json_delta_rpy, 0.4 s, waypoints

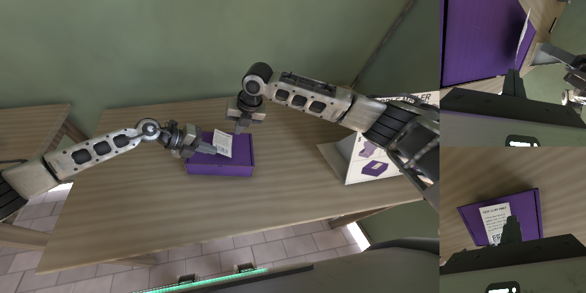R 496 -135 921, 16 11 -98, -20 -97 -14, 0. L 438 -38 901, 0 -82 -57, 1 -57 82, 0. Base. Head -9 52. Camera 115 -12 1329, 61 -9 -78, -15 -99 0

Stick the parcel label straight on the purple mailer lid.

{"right": {"position": {"x": 0.0, "y": 0.2, "z": 0.1}}, "left": {"position": {"x": 0.3, "y": 8.9, "z": -22.5}, "rotation": {"roll": 0.0, "pitch": -0.1, "yaw": 0.1}}, "base": {"forward": -0.2, "left": 0.1, "turn_left": 0.0}}
